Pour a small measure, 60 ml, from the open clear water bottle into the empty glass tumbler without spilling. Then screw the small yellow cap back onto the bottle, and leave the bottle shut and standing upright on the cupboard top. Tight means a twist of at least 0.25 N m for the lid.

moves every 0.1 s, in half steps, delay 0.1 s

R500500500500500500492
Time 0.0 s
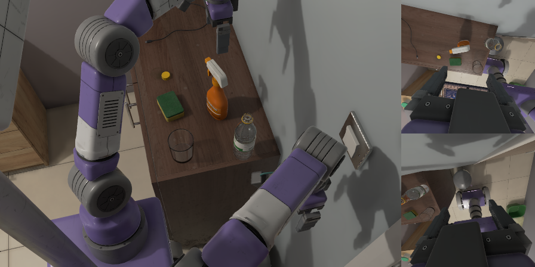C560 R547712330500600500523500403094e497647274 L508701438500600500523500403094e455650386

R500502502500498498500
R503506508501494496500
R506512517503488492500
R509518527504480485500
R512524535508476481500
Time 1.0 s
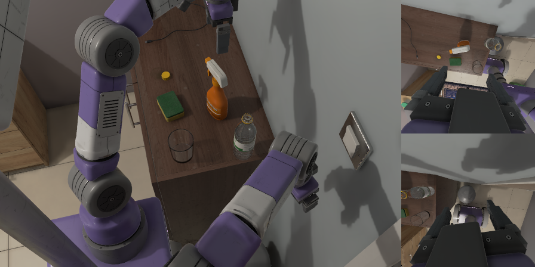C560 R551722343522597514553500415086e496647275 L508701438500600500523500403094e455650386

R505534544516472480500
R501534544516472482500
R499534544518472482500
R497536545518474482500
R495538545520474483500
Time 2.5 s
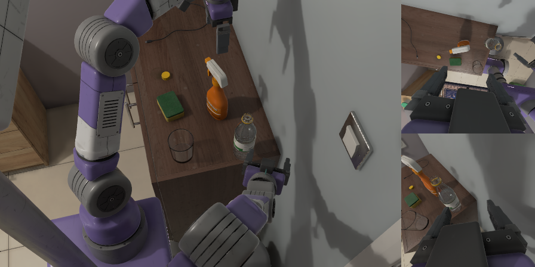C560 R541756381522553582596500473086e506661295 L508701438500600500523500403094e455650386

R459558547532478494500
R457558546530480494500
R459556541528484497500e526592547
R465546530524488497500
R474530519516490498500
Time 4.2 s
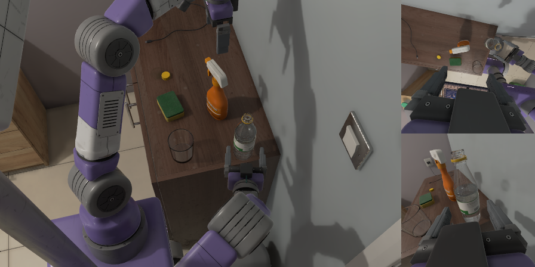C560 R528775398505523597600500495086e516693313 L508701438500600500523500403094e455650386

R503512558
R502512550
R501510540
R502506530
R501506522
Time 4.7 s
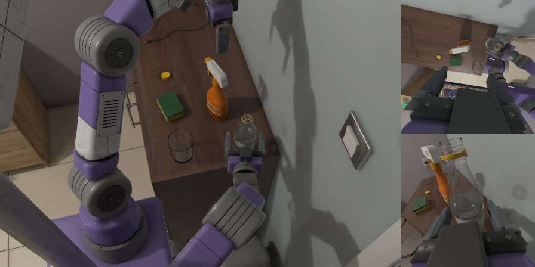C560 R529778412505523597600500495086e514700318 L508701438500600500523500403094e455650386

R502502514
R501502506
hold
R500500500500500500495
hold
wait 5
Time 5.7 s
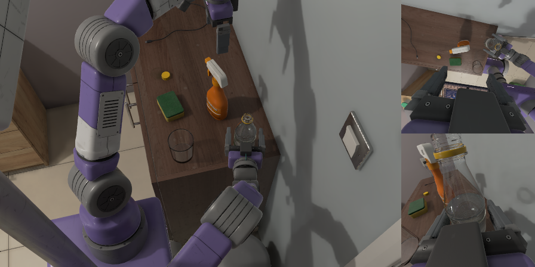C560 R529779415505523597600500495086e513702320 L508701438500600500523500403094e455650386

hold
R500500500500500500495
hold
R500500500500500500495
hold
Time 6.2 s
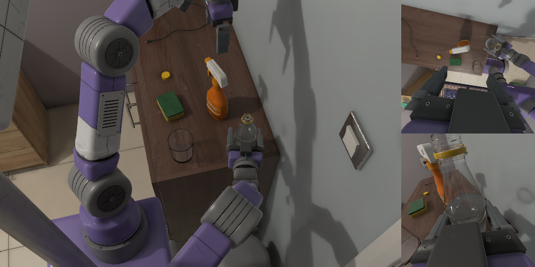C560 R529779415505523597600500495076e513702320 L508701438500600500523500403094e455650386

R500500500500500500495
hold
R500500500500500500495
hold
hold
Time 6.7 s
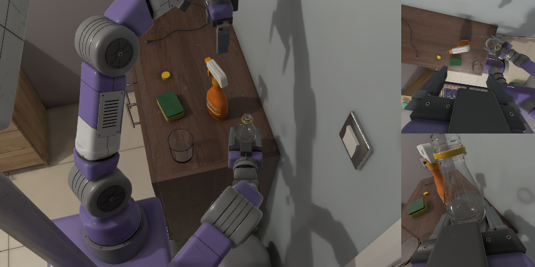C560 R529779415505523597600500495065e513702320 L508701438500600500523500403094e455650386

R500500500500500500495
hold
R500500500500500500505
hold
R500500500500500500505
R500492500
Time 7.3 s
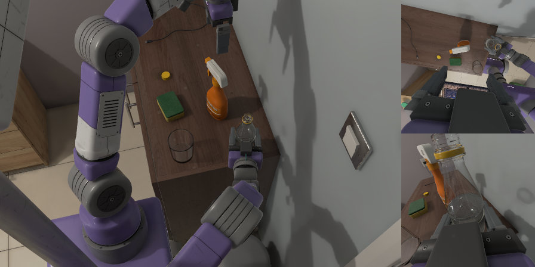C560 R529779415505523597600500495062e513702320 L508701438500600500523500403094e455650386

R500480500500500498505
R498474500501498492500
R494480501500494482500e485482508
R494488501501492474500e481490512
R494492501500490468500
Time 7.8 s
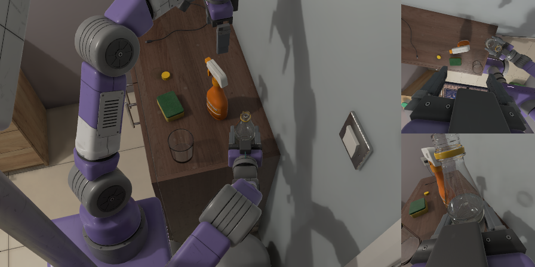C560 R529775415505523597600494497062e512699320 L508701438500600500523500403094e455650386

R492496501500488466500
R490496501502488466500
R488500501502490466500
R488498503504490465500
R486498504504490465500
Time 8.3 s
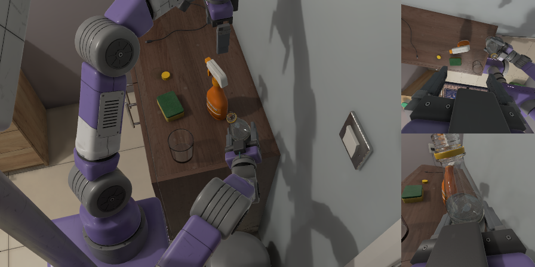C560 R527775415502522598593463506062e507698323 L508701438500600500523500403094e455650386

R486498504504490465500
R483498506504490465500
R483500506506492465500
R481500506506492465500
R479502509506492465500
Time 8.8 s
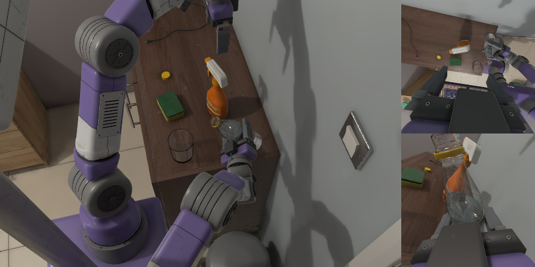C560 R522775417499517598575435512062e502700327 L508701438500600500523500403094e455650386

R475502511508492465500
R473502511508492465500e468514520
R471502512508494467500
R469504514506496469500
R475504511505496475500
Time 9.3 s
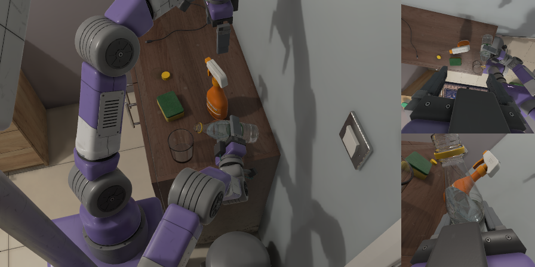C560 R516775420497511599549413511062e495704332 L508701438500600500523500403094e455650386

R483502508504498483500
R490500503503498492500
hold
hold
hold
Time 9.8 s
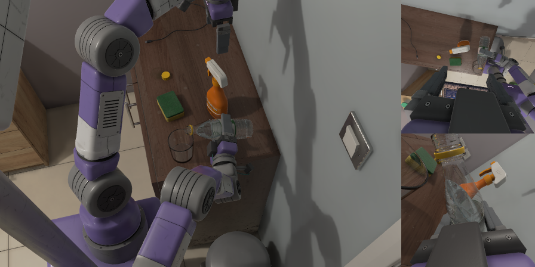C560 R511776422496509600536407510062e491706334 L508701438500600500523500403094e455650386

hold
hold
hold
hold
hold
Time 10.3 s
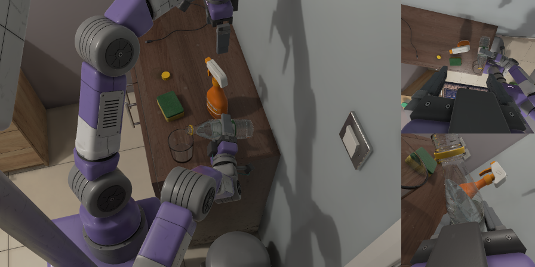C560 R511776422496509600536407510062e492706334 L508701438500600500523500403094e455650386

hold
hold
hold
hold
R502500502503500490500
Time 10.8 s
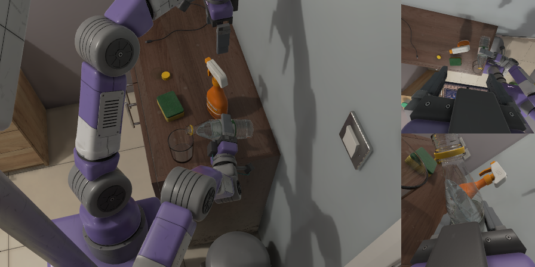C560 R511776422496509600536407510062e492706334 L508701438500600500523500403094e455650386

R504502501506500481500
R504502501507500475500
R506498499507500471500
R504492500507500473500
R500488500506500479500
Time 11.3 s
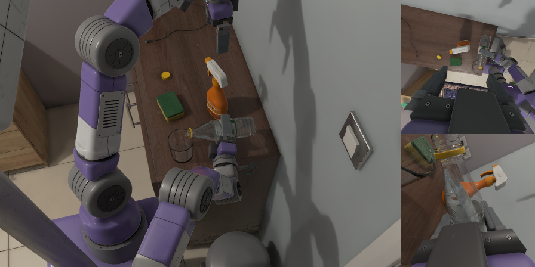C560 R513777422497505600520402506062e490709335 L508701438500600500523500403094e455650386

R500490500504502487500
R500492500503500494500
hold
hold
hold
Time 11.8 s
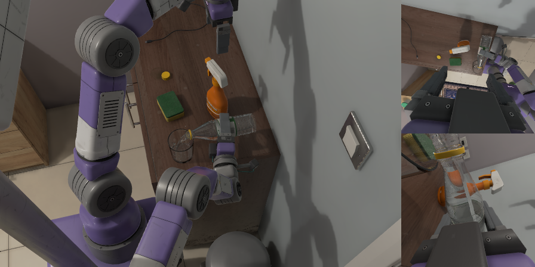C560 R513775422498502600509400502062e489709335 L508701438500600500523500403094e455650386

hold
hold
hold
hold
hold
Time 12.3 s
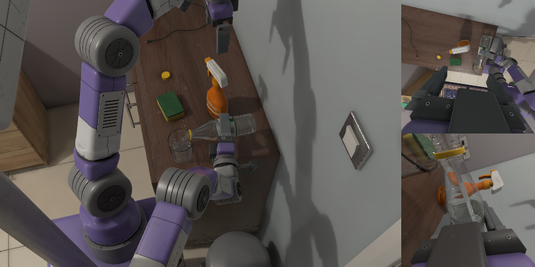C560 R513775422498502600509400502062e489709335 L508701438500600500523500403094e455650386

hold
hold
hold
hold
hold
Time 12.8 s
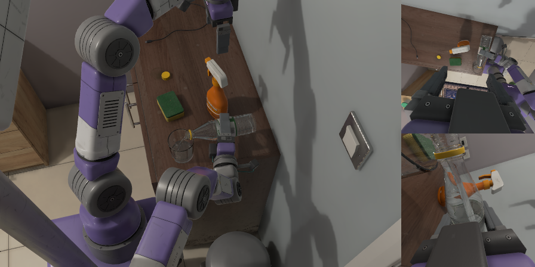C560 R513775422498502600509400502062e489709335 L508701438500600500523500403094e455650386

hold
hold
R500500500
R500504500499500506500
R500510500496500513500
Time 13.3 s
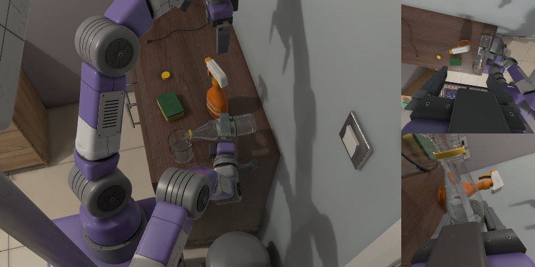C560 R513775422498502600509400502062e489709335 L508701438500600500523500403094e455650386

R498510498493500521500
R496504499492500529500
R494498499492500533500
R492492499492500531500
R492494497493500525500
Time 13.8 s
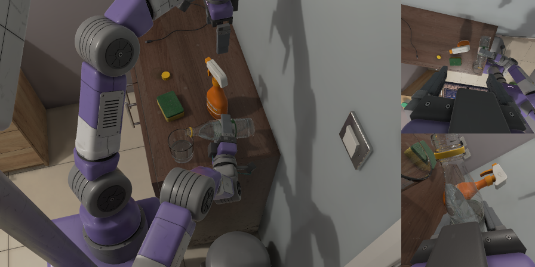C560 R512777422497507600531405508062e491707334 L508701438500600500523500403094e455650386

R494496497496500519500
R496498499497500510500
R498498500499500504500
hold
hold
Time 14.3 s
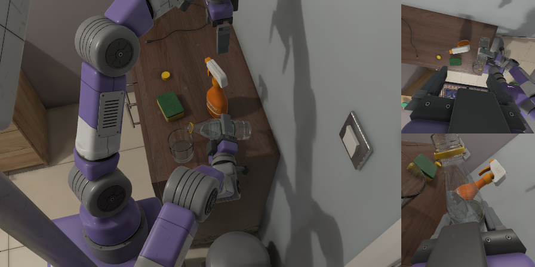C560 R510776421495511599545412512062e493704333 L508701438500600500523500403094e455650386

hold
hold
hold
hold
hold
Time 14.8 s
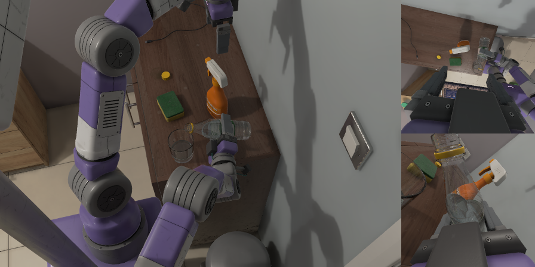C560 R510776421495511599545412512062e493704333 L508701438500600500523500403094e455650386

hold
hold
hold
hold
hold
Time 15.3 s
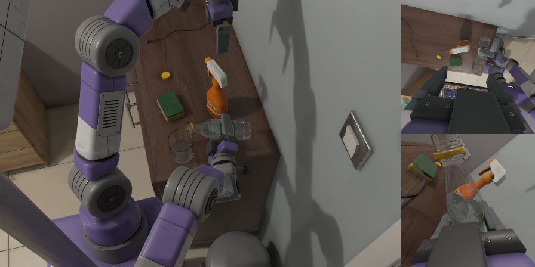C560 R510776421495511599545412512062e493704333 L508701438500600500523500403094e455650386

hold
hold
hold
hold
hold
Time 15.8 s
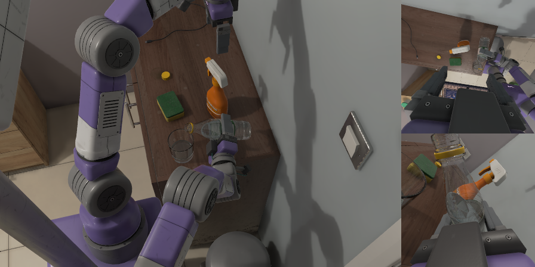C560 R510776421495511599545412512062e493704333 L508701438500600500523500403094e455650386

hold
hold
hold
hold
hold
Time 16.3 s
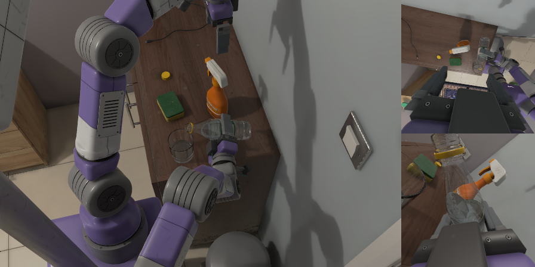C560 R510776421495511599545412512062e493704333 L508701438500600500523500403094e455650386

hold
hold
hold
hold
hold
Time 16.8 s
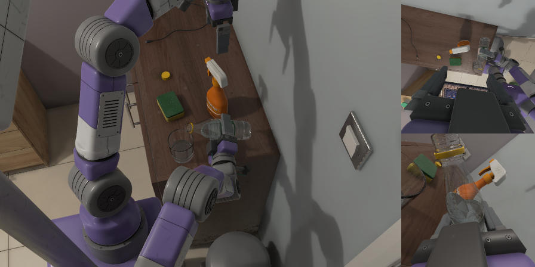C560 R510776421495511599545412512062e493704333 L508701438500600500523500403094e455650386

hold
hold
hold
hold
hold
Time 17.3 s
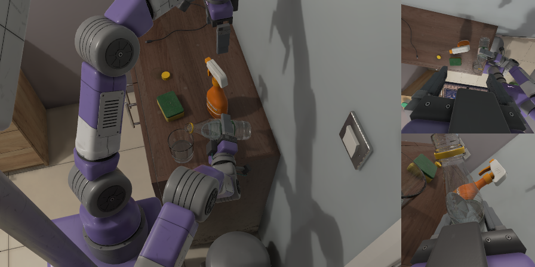C560 R510776421495511599545412512062e493704333 L508701438500600500523500403094e455650386

hold
hold
hold
hold
hold
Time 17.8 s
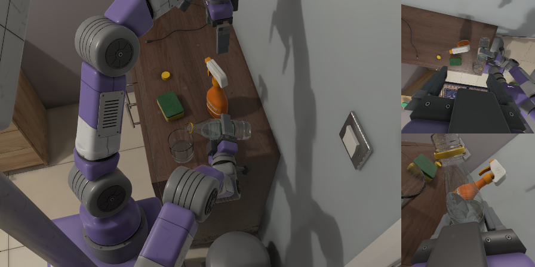C560 R510776421495511599545412512062e493704333 L508701438500600500523500403094e455650386

hold
hold
hold
hold
hold
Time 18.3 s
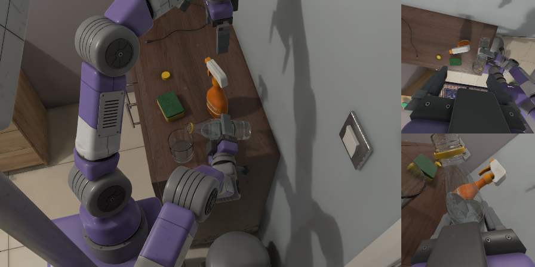C560 R510776421495511599545412512062e493704333 L508701438500600500523500403094e455650386

hold
hold
hold
hold
hold
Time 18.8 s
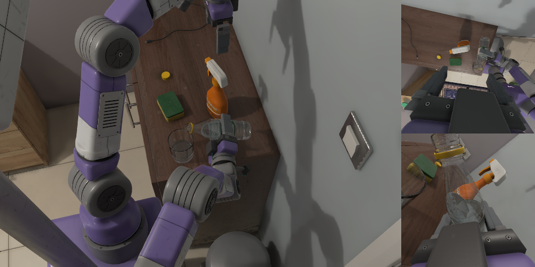C560 R510776421495511599545412512062e493704333 L508701438500600500523500403094e455650386

hold
hold
hold
R500498500500500504500 L495508507500496500461
R502496498497500510500 L488518518500490500500
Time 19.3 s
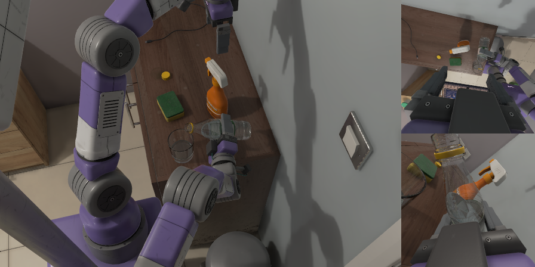C560 R510776421495511599545412512062e493704333 L508701438500600500523500403094e455650386

R504496498496500517500 L478536533500480500500
R504496498493500525500 L469552546500472500500
R504496498492500531500e513490492 L464562553500466500500
R504494498492500533500 L461566557500462500500
R504494500492500533500 L459570557500462500500
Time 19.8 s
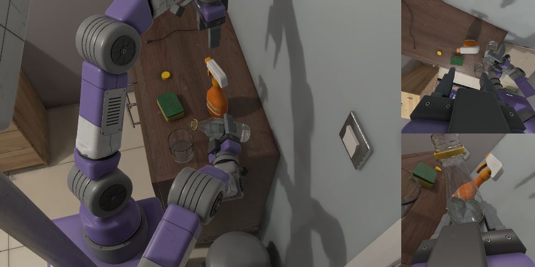C560 R511775421493515599562423516062e496702331 L502712448500600500542500409055e455653389

R502496500492498533500 L461570557502462500500
R500496500490498533500 L460570555502462500500
R500496500490500535500 L460572553500462500500
R498494502492500535500 L460572551500462500500
R496498502492500533500 L460572549502462500500
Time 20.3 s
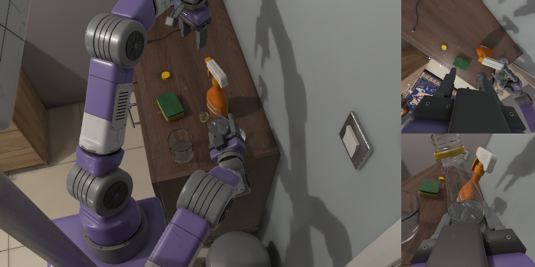C560 R512774421487520597583449522062e501700328 L491731463500600500572500431055e457660398

R495498505490500533500 L461572547502464500500
R493498505490500535500 L461574545500464500500
R491498507492500535500 L461578543500462500500
R489502509492500533500 L460580539500462500500
R487502510492500529500 L460580535502462500500
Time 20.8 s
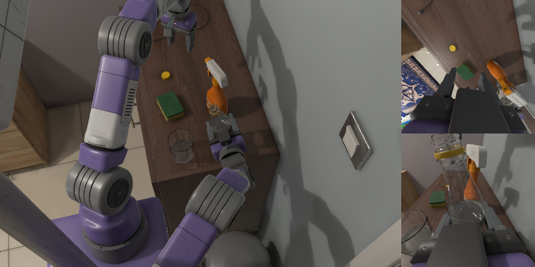C560 R510774422479522595595481525062e505701325 L480752476500600499592500460055e458671408

R487504508495500523505 L460580531502462500500
R493510505498500514500 L461582527502462500500
R496518502 L464586523500462500500
R500516500498500502500 L465584514500466500500
R498514500 L467578508500470500500
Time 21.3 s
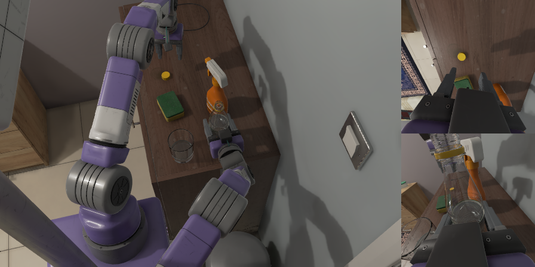C560 R508777424475523594597499526062e507705325 L469774484500600500600500495055e458685416

R500506500 L478558501502476500500
R500502500 L488536497502486500500
L496516499500494500500
hold
L498500500
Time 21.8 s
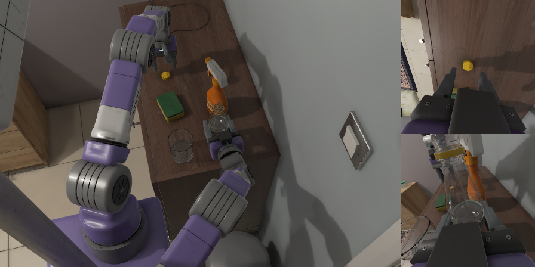C560 R507779424475523594597500526062e507706326 L464788485500600500599500514055e457693420

hold
hold
hold
hold
hold
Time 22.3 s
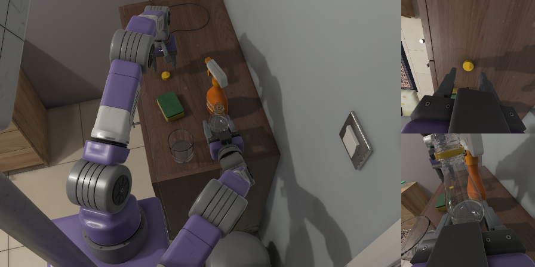C560 R507779424475523594597500526062e507706326 L464788485500600500599500514055e457693420

L500512500
L500524500
L500538500
L500544502
L502540500
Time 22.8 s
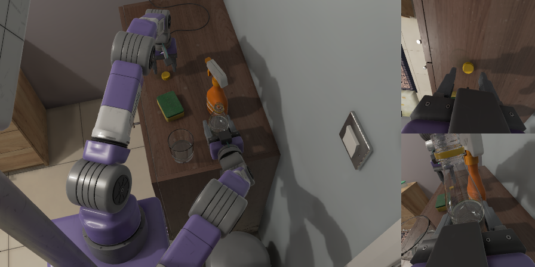C560 R507779424475523594597500526062e507706326 L464793485500600500599500514055e457696421

L502528500
L500520500
L500516500
hold
hold
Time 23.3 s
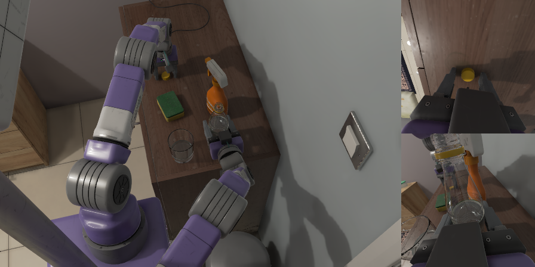C560 R507779424475523594597500526062e507706326 L464800485500600500599500514055e457702422

L498498500500500500493
hold
L500500502
hold
hold
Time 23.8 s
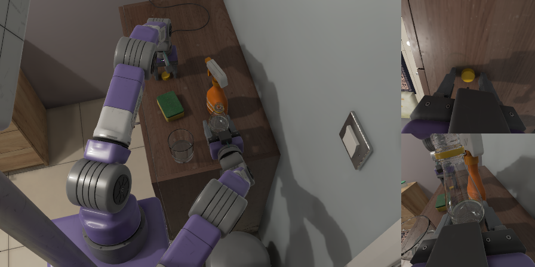C560 R507779424475523594597500526062e507706326 L464801485500600500599500514055e457702422

hold
L500500498500500500493
hold
L500500500500500500493
hold
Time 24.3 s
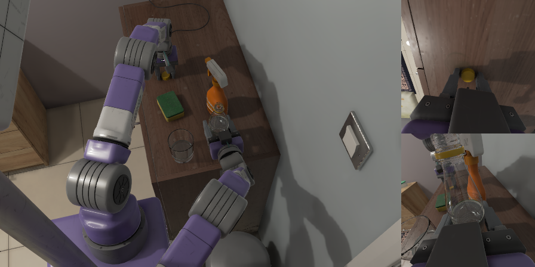C560 R507779424475523594597500526062e507706326 L464801485500600500599500514041e457702422

L500500500500500500493
hold
L500500500500500500493
hold
hold
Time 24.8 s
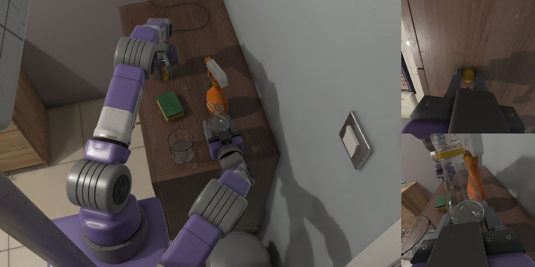C560 R507779424475523594597500526062e507706326 L464801485500600500599500514031e457702422

hold
L500488500
L502472498500498500500
L504454485500492500500
L510440469500484500500
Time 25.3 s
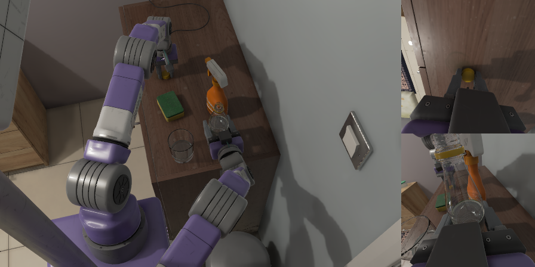C560 R507779424475523594597500526062e507706326 L464798485500600500599500514031e457700421

L518428453500476500500
L521422441500470500500
L524422437500466500500
L528424434498466500500
Re493500507 L530426432498466500500
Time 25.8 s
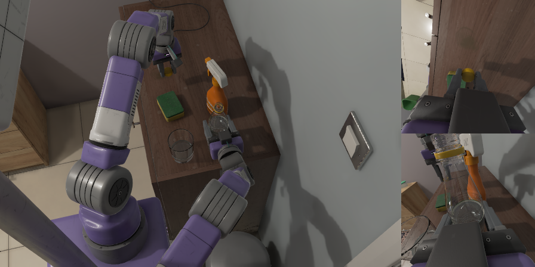C560 R507779424475523594597500526062e507706326 L469779472500600501593499537031e460677411

L534428431498466500500
L538432431498464500500
L540434431498464500500
L544438430500464502500
L548442430500464502500
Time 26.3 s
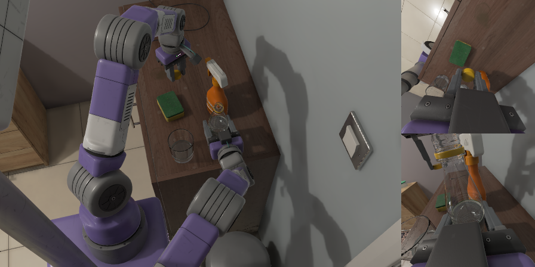C560 R507779424475523594597500526062e506706326 L478759453500600500576500565031e459658395

L552448429498464500500
L554452429498464500500
L560458428500464500500
L566464427500464500500
L570472429498464500500
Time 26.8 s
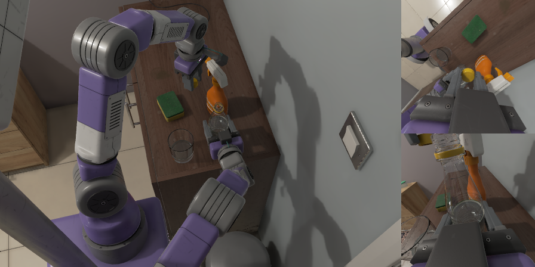C560 R507779424475523594597500526062e506706326 L492745434500600501551500586031e454648382

L568480433498466500500
L558494445500472500500
L543506460500480500500
L524518481
L509524493
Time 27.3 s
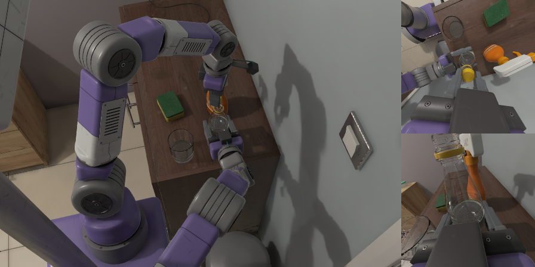C560 R507779424475523594597500526062e506706326 L509742418499600500525500597031e457646378

L502518498500500498500
L500510500
hold
hold
hold
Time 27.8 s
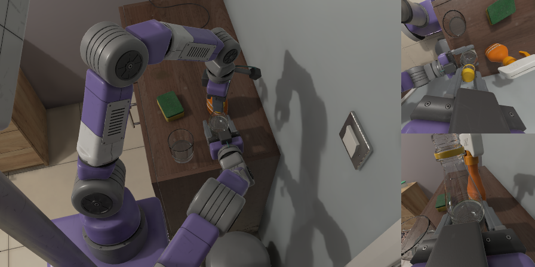C560 R507779424475523594597500526062e506706326 L510746417500600500524500597031e460647378

hold
hold
hold
hold
hold
